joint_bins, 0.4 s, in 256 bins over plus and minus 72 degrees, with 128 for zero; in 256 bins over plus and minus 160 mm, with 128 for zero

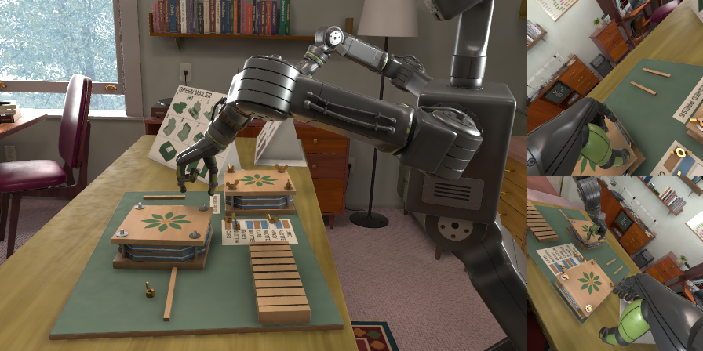R joints 106 64 -80 105 105 -74 -2, 463 -238 271, 0 0 -100, 69 72 0, 65, tips 15 7 124, 21 87 125, 4 87 125, -13 87 121, -27 90 109. L joints 111 31 -119 96 68 -61 85, 579 134 123, 1 -3 -100, -99 -16 0, 36, tips 15 -11 125, 15 -80 125, 7 -44 74, -10 -40 66, -22 -39 59. Torso joints 395. Base. Camera 23 1074 508, 36 -88 -31, -92 -38 2

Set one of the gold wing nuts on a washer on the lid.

128 128 128 128 128 128 128 174 128 128 128 128 128 128 128 128 128 128 128 128 128 128 128 124 114 127 143 123 107 172 41 128 121 128 128 133 128 128 128 128 128 128 128 128 128 128 128 128 128 128
